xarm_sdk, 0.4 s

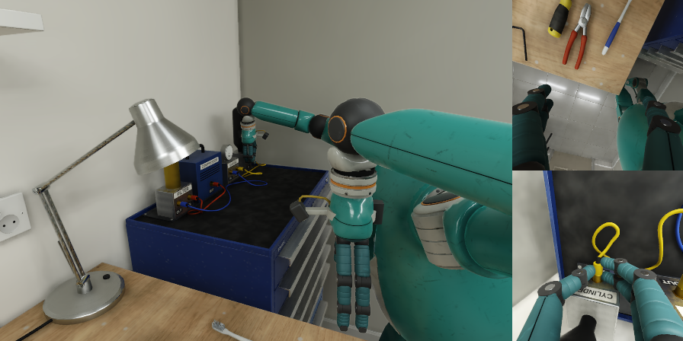R 501 -579 58, -5 -24 -97, 19 95 -25, 6, tips 0 -11 145, 12 12 146, -12 12 147. L 235 301 114, 0 0 -100, 0 -100 0, 126, tips 0 75 145, 12 -74 147, -12 -74 147. Base. Camera 309 720 418, 13 -95 -30, -99 -13 -2
right.set_servo_cartesian([501.0, -578.8, 58.2, -165.7, 0.1, 169.0])
right.set_gripper_position(41)
right.move_thumb(0.0, -11.3, 144.8)
right.move_index(11.5, 12.1, 146.4)
right.move_middle(-11.5, 11.7, 146.5)
left.set_servo_cartesian([234.8, 301.4, 113.6, 180.0, -0.1, -0.1])
left.set_gripper_position(850)
left.move_thumb(0.0, 75.1, 145.4)
left.move_index(11.5, -74.0, 146.6)
left.move_middle(-11.5, -74.0, 146.6)
base.move(0.0, 0.0, 0.0)

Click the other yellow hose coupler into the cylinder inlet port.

right.set_servo_cartesian([498.8, -579.7, 57.2, -165.7, 0.1, 168.5])
right.set_gripper_position(0)
right.move_thumb(0.0, 13.3, 131.0)
right.move_index(11.5, -8.0, 137.3)
right.move_middle(-11.5, -9.3, 135.9)
left.set_servo_cartesian([236.3, 300.7, 113.5, 180.0, 0.0, 0.0])
base.move(0.1, 0.0, 0.0)
